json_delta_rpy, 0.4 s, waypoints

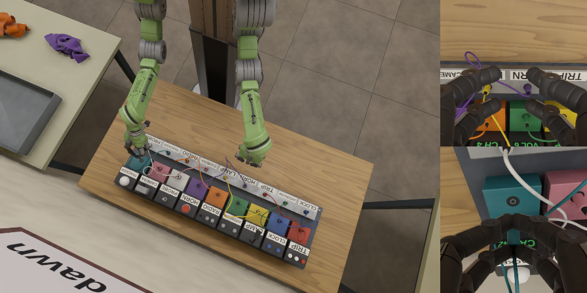R 568 -100 136, 40 -2 -92, 6 100 0, 0, tips 18 -5 145, 18 4 145, -18 9 147, -18 -9 146. L 415 362 213, 0 0 -100, 1 100 0, 24, tips 18 20 147, 18 -20 147, -18 -20 147, -18 20 147. Base. Camera 656 338 1237, -23 -10 -97, -40 92 0

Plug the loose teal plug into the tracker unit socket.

{"right": {"position": {"x": 0.9, "y": -1.9, "z": -29.3}, "rotation": {"roll": -0.2, "pitch": -4.1, "yaw": 2.9}, "thumb": {"thumb_x": 0.0, "thumb_y": 24.1, "thumb_z": -15.4}, "index": {"index_x": 0.0, "index_y": -34.1, "index_z": -25.5}, "middle": {"middle_x": 0.0, "middle_y": -38.5, "middle_z": -26.9}, "ring": {"ring_x": 0.0, "ring_y": 37.9, "ring_z": -26.0}}, "left": {"position": {"x": -0.2, "y": 0.0, "z": 0.1}, "rotation": {"roll": 0.0, "pitch": 0.1, "yaw": 0.0}, "thumb": {"thumb_x": 0.0, "thumb_y": 0.2, "thumb_z": -0.1}, "index": {"index_x": 0.0, "index_y": 0.5, "index_z": -0.1}, "middle": {"middle_x": 0.0, "middle_y": -0.1, "middle_z": 0.0}, "ring": {"ring_x": 0.0, "ring_y": 0.7, "ring_z": 0.0}}}
